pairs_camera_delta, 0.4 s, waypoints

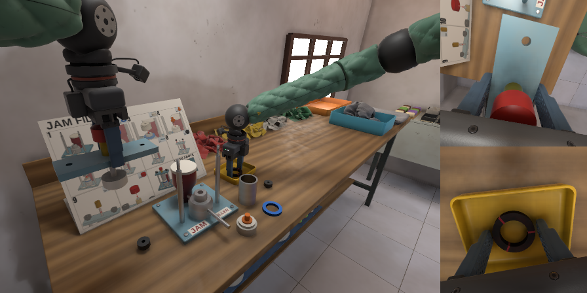R 55 90 826, -2 91 42, 58 -33 75, 61. L -199 12 398, -2 91 41, 66 32 -68, 58. Base. Camera 443, 2 -91 -42

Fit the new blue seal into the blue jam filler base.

R: position x=+11 y=-27 z=-21 rotation rx=+0.1 ry=-3.1 rz=-1.5 grip=-31 | L: position x=+0 y=-1 z=-1 grip=-10 | base forward=+0 left=+0 turn_left=+0.0
